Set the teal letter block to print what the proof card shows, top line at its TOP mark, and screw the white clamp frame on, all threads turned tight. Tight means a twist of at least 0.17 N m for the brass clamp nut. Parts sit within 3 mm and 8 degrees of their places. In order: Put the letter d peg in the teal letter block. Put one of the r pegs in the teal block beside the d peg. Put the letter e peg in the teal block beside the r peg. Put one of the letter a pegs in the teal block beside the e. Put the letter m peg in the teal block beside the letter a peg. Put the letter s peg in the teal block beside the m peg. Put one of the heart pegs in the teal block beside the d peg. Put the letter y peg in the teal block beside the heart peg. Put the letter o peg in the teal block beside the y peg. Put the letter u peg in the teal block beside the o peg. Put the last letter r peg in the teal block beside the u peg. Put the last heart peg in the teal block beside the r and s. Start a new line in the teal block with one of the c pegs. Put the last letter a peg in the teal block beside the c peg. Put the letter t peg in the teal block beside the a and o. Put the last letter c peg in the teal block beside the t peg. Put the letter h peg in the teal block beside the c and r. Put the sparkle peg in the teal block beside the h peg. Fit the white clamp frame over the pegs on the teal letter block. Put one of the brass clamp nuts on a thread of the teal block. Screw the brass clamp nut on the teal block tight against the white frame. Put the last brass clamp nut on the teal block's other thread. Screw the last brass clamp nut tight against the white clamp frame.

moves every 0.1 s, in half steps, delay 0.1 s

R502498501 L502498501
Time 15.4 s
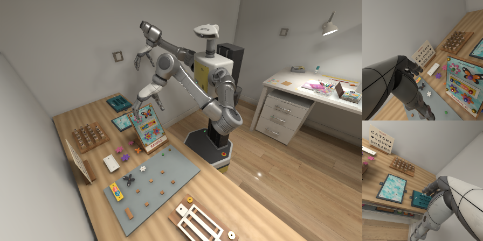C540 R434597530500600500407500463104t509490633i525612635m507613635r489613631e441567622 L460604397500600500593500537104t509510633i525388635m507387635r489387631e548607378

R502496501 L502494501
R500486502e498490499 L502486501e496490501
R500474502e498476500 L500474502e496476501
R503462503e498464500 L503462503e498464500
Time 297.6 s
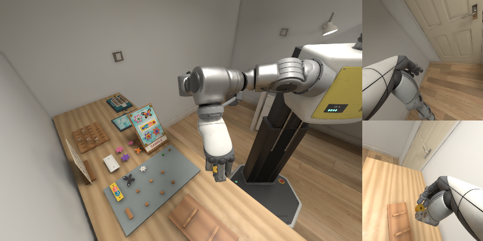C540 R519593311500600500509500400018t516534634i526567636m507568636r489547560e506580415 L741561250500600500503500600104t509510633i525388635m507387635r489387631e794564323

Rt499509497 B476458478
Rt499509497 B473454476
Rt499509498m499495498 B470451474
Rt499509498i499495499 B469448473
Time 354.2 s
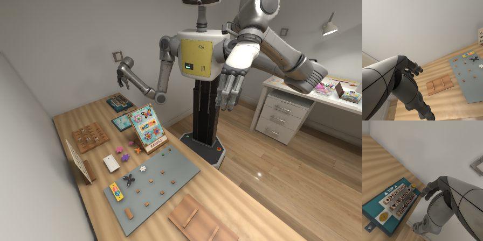C540 R381638537500600501423500564069t512509634i525593635m507594635r489543571e455652514 L534561352500600500554500584104t509510633i525388635m507387635r489387631e617564387

done
